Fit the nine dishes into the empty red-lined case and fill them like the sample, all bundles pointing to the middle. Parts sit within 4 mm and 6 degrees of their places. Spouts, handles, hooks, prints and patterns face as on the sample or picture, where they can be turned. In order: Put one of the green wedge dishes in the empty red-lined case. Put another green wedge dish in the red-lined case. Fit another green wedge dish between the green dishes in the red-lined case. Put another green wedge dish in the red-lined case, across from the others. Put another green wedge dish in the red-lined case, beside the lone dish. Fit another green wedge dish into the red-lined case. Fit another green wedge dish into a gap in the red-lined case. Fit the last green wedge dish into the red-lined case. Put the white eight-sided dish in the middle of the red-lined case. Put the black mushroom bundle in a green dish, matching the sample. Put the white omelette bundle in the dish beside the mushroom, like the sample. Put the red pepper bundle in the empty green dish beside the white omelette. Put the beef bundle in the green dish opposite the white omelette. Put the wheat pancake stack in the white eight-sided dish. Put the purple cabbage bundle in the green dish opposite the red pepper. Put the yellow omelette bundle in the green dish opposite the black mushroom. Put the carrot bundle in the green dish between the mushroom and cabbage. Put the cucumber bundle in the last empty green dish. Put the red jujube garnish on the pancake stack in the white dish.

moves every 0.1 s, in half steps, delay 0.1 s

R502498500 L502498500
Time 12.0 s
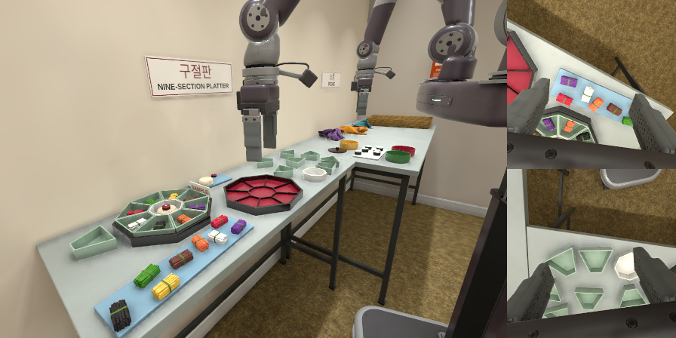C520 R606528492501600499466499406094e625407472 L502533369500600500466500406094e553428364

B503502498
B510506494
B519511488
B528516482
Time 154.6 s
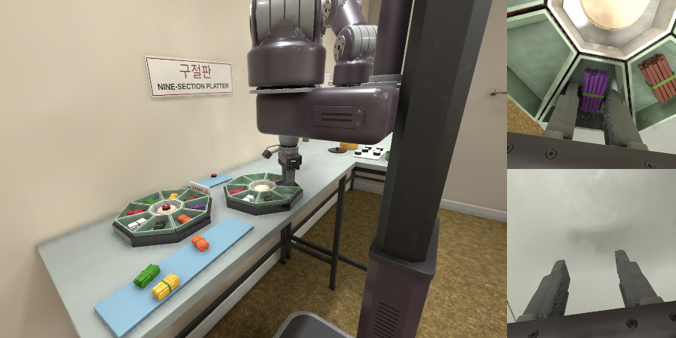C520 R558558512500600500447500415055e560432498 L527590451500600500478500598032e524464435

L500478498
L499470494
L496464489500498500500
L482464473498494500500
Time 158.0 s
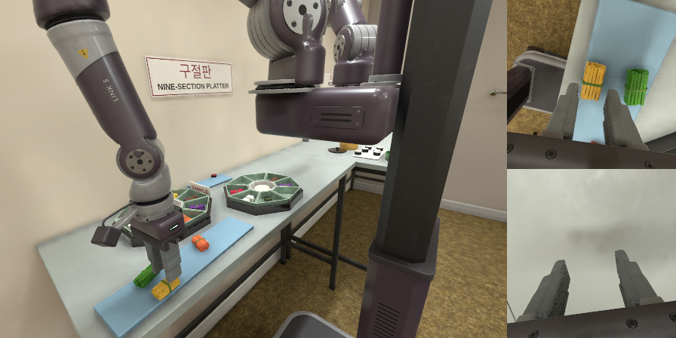C520 R558558512500600500447500415055e560433497 L454583340500600500416500554032e446456337

hold
hold
L504512499
L504524499
L502528500
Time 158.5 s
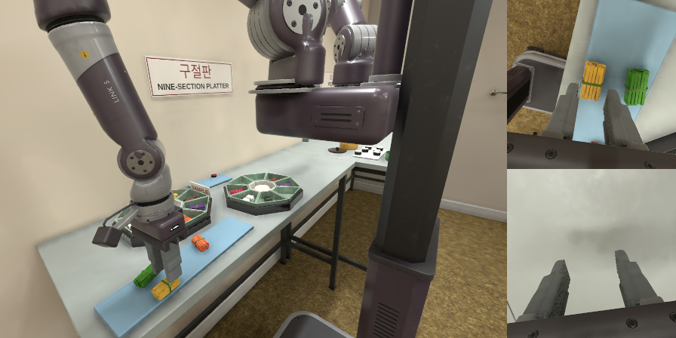C520 R558558512500600500447500415055e560433497 L455585341501600500416500554032e446459337

L502526500
L500518498
L500510498
hold
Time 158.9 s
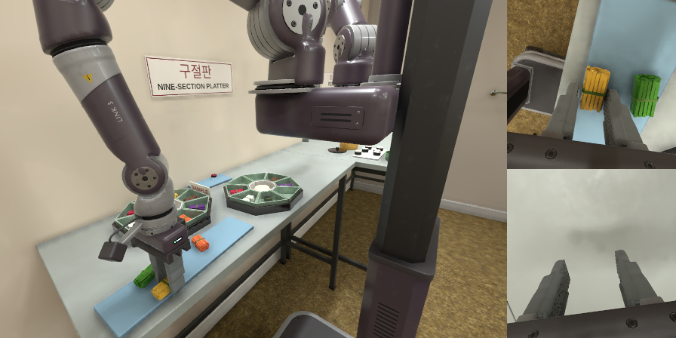C520 R558558512500600500447500415055e560433497 L454590341501600500416500554032e445464337

hold
hold
L502498500500500502497
L502498500500500502496
L502500500500500500500
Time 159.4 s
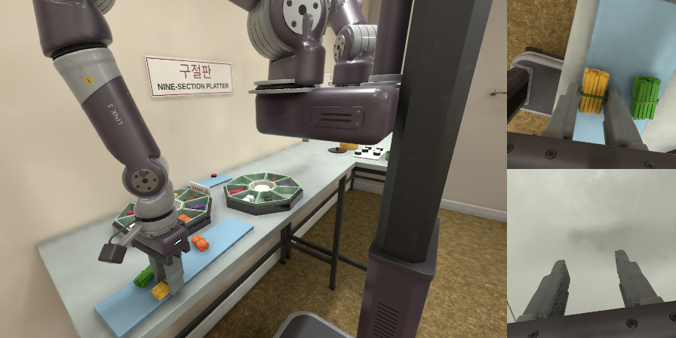C520 R558558512500600500447500415055e560433497 L454590341500600500416500554028e445464337

L502500500500500500497
hold
hold
L502490500
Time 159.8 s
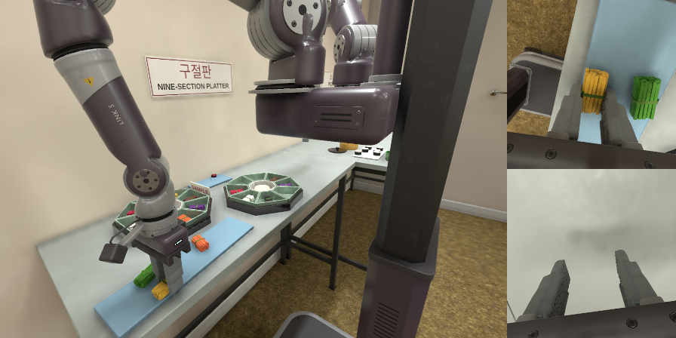C520 R558558512500600500447500415055e560433497 L455590341500600500416500554025e445464337

L502476500
L503466506
L510460518500496500500
L517460544500492500500
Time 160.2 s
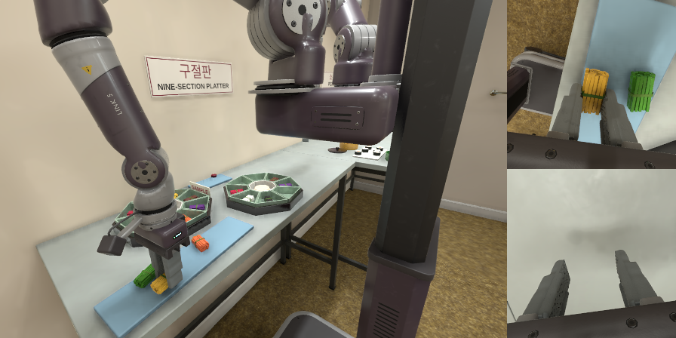C520 R558558512500600500447500415055e560433497 L455585342500600500415500553025e446457339

L525464575500488500500
L533470597502484500500
L538480613502480500500
L541490618502478500500
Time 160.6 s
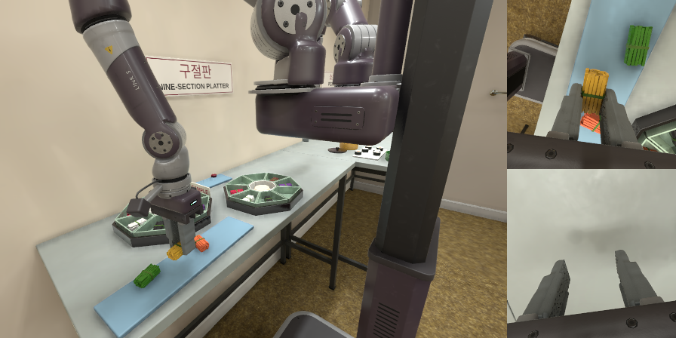C520 R558558512500600500447500415055e560433497 L461577359500600500410500544025e445452363

L542496620502478500500
Re500500498 L544498620502480500500e549502660
L543498618504480499500
L541500618504478499500
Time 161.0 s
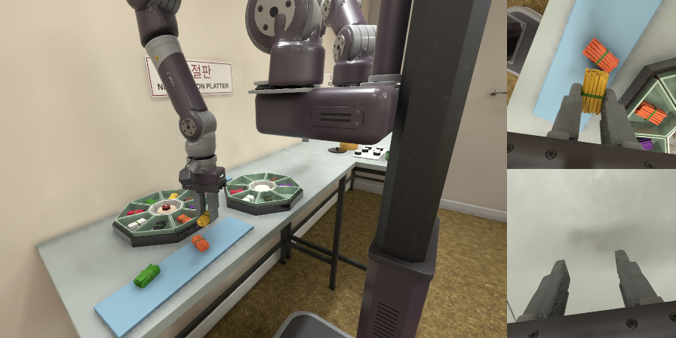C520 R558558512500600500447500415055e560433497 L469577386499600499404500529025e457452399

L539500619504478497500
L539500619502480498500
L539500619502480500500
L540500621504480499500
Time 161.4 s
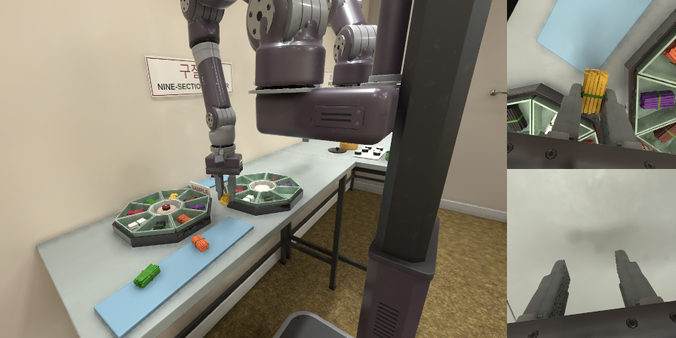C520 R558558512500600500447500415055e560433497 L478577412499600499401500513025e477450420

L539500619504478497500
L537500617502478498500
L537504617502480500500
L537508617502480502500
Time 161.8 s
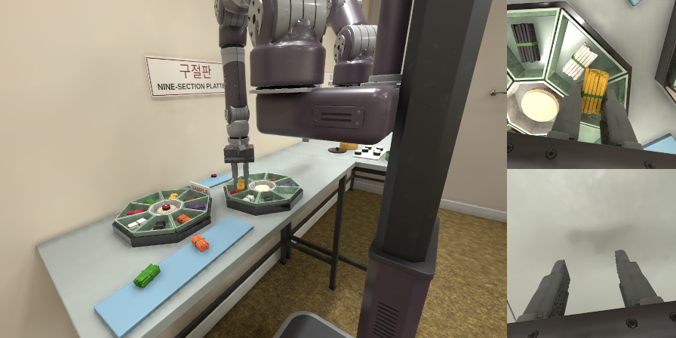C520 R558558512500600500447500415055e560433497 L487577438500600499400500497025e491451429

L539508617502480500500
L537508605502482500500
L529510588502484500500
L521508565502488500500
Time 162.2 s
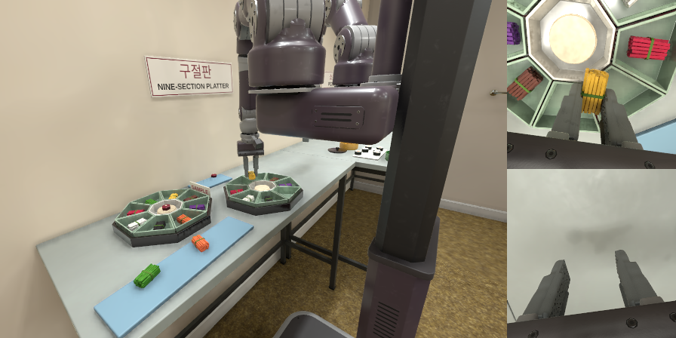C520 R558558512500600500447500415055e560432497 L494579462499600499401499483025e500459435

L514506540504492497500
L508502519
hold
L500498500
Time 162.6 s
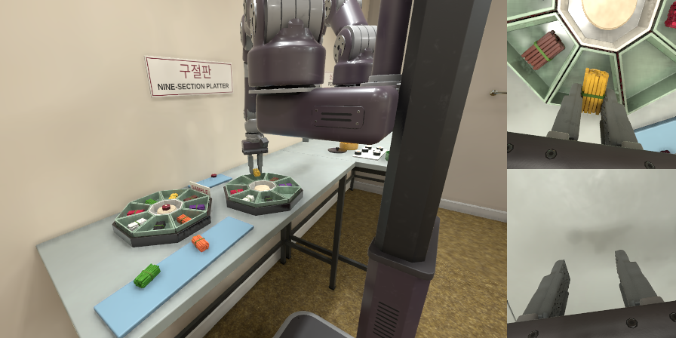C520 R558558512500600500447500415055e560432497 L497581470500600500402500478025e501462436

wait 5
L499498496
hold
hold
L500498498
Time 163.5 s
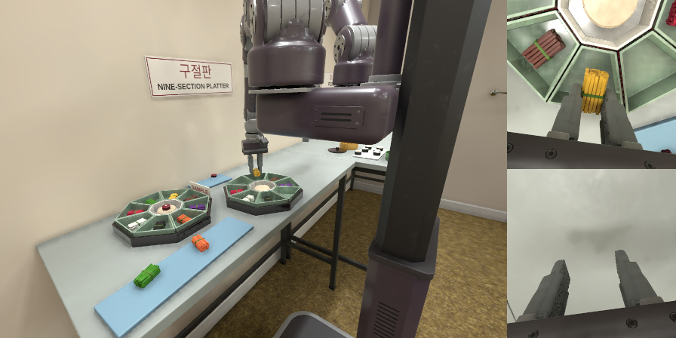C520 R558558512500600500447500415055e560433497 L497581470500600500402501478025e501462436

L500500498
L500508498
L500516498
L502524498
L501530496
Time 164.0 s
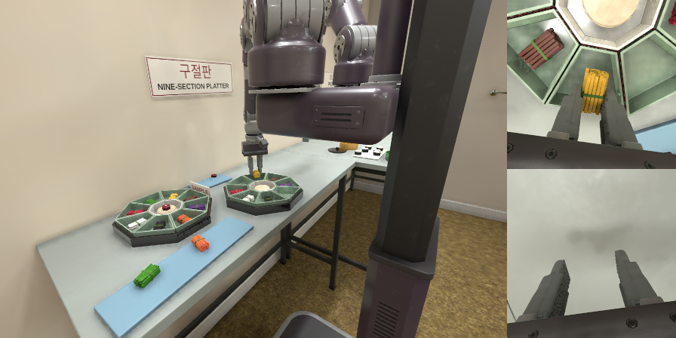C520 R558558512500600500447500415055e560432497 L497583471500600500402501478025e501466437

L500526498500500502500
L499520496
L501512496
L502506498
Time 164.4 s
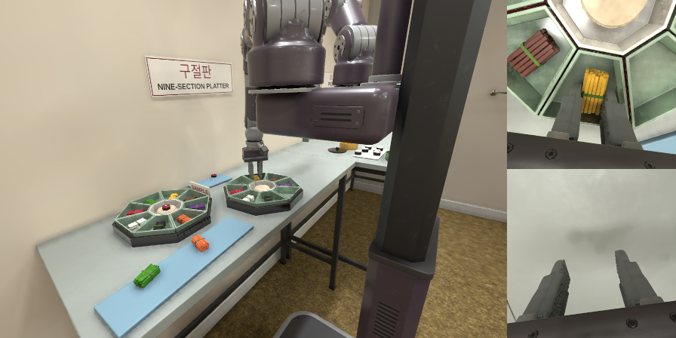C520 R558558512500600500447500415055e560432497 L497589470500600500402500478025e501470437

L500502498
hold
hold
hold
L502498498500500500507
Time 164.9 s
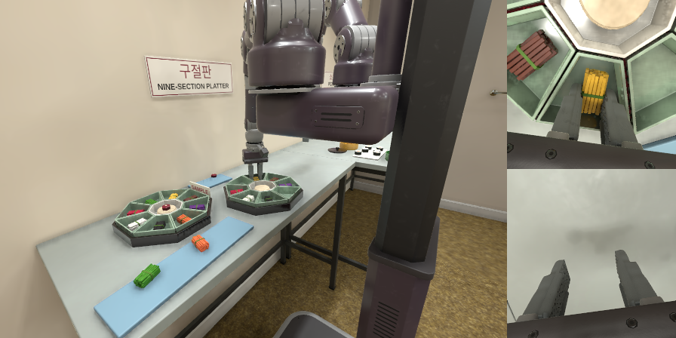C520 R558558512500600500447500415055e560433497 L497590470500600500402500478025e501471437

hold
hold
hold
L499490496
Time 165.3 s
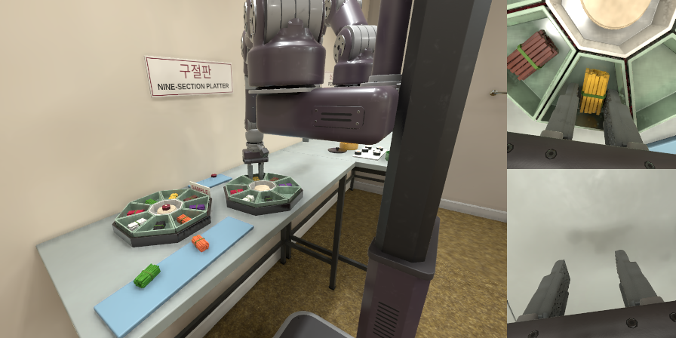C520 R558558512500600500447500415055e560433497 L497590471500600500402500478032e501471437

L499478496
L499468494
L498462488500498500500
L492462469500496500500
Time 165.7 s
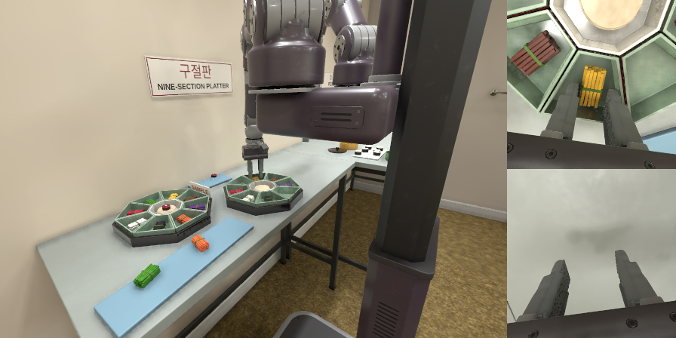C520 R558558512500600500447500415055e560433497 L496584469500600500403500477032e501465437

L482466440500492500500
L471476414500488500500
L463486391500486500500
L460492379498484498500
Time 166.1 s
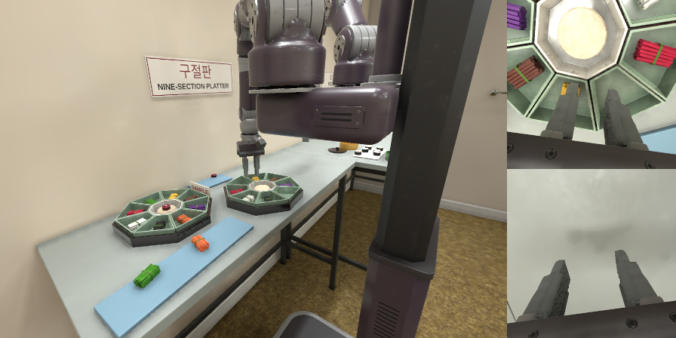C520 R558558512500600500447500415055e560433497 L491579452500600501405500470032e495454432

L461498375498484498500
L459500375500484500500
L460500377500482500500e438494455
L461500375498484500500e432500446
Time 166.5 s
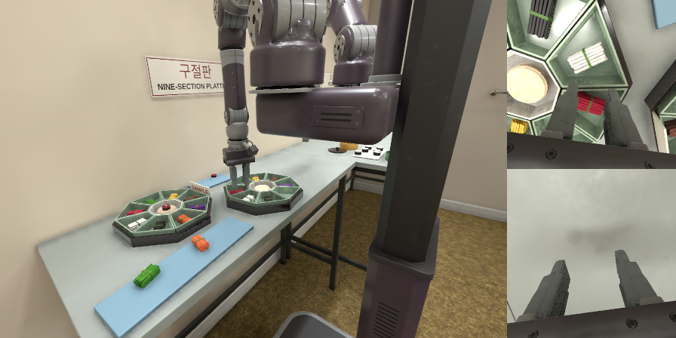C520 R558558512500600500447500415055e560433497 L482578426500600501409501458032e482451423

L459502375498484500500
L459504375498482500500
L459506375498484502500
L458508378498484502500
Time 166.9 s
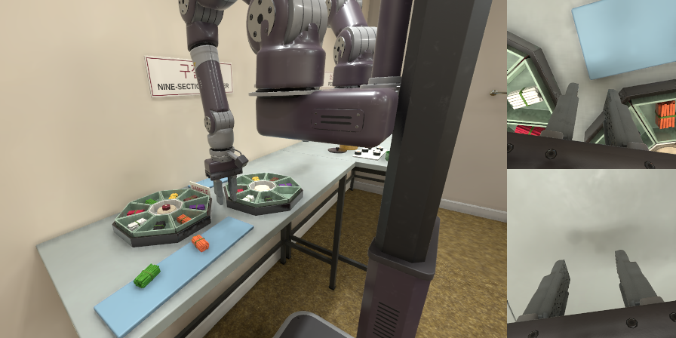C520 R558558512500600500447500415055e561433497 L473579399501600501415501447032e464453406

L460512379498484502500
L466512388498486502500
L471512406498488500500
L478510429498490500500
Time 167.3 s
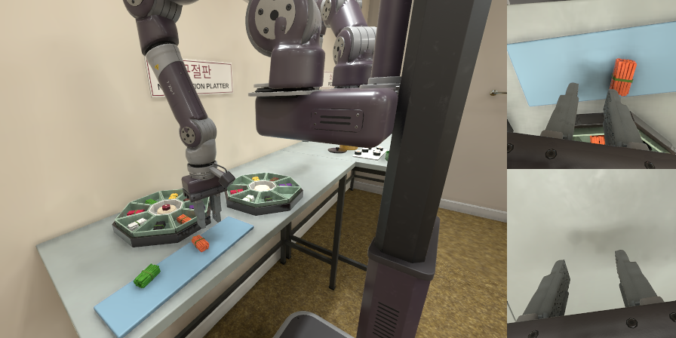C520 R558558512500600500447500415055e561433497 L466581376501600501421501438032e448457380

L485508456496494503500
L491504477496496503500
hold
L499500496
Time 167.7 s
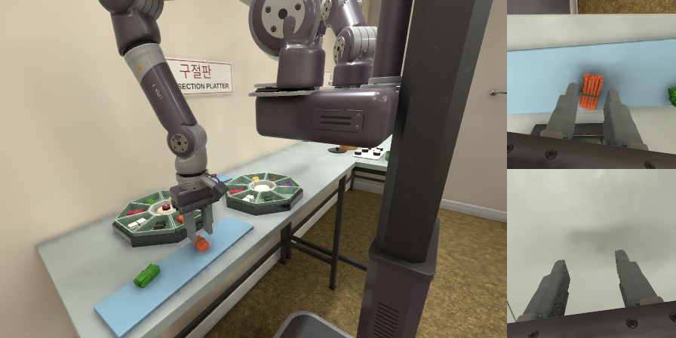C520 R558558512500600500447500415055e560433497 L464582369500600500424500435032e446458372

hold
hold
L502512500
L502524500
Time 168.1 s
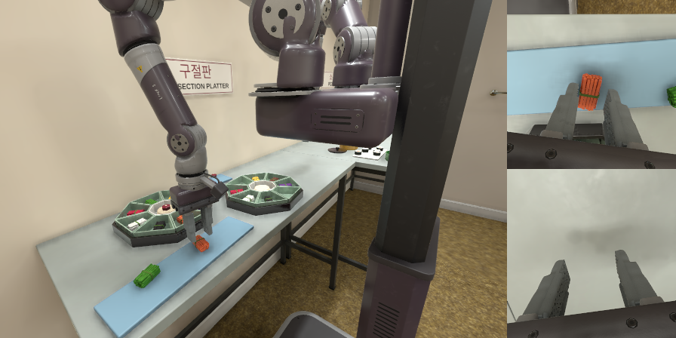C520 R558558512500600500447500415055e561433497 L464584369500600500424500435032e446459372

L500528500
L502526500
L502520498
L502510498
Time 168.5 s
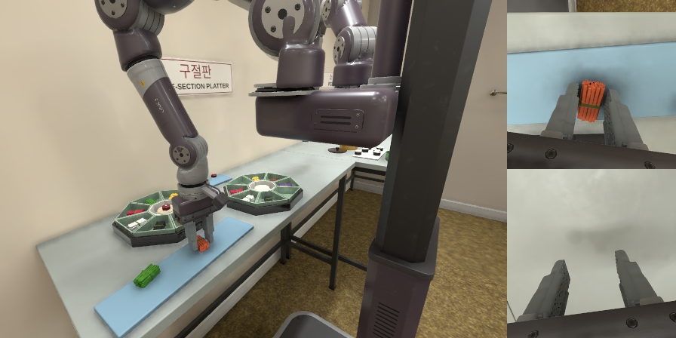C520 R558558512500600500447500415055e560433497 L464590370500600500424500435032e445465373

hold
hold
L500500498500500500497
L500500498500500500496
hold
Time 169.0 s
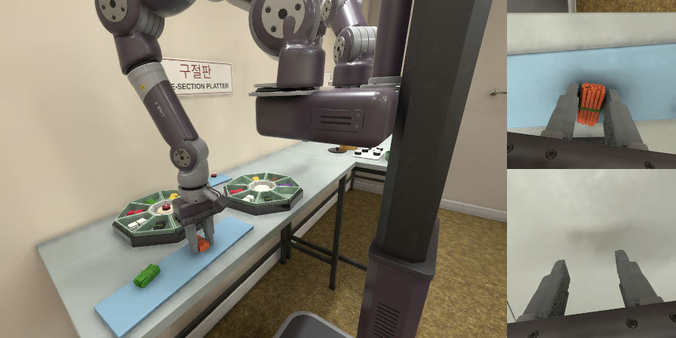C520 R558558512500600500447500415055e561433497 L463590369500600500424500435028e445466373

L502498500502500500497
hold
L502498498500500500500
L502496498
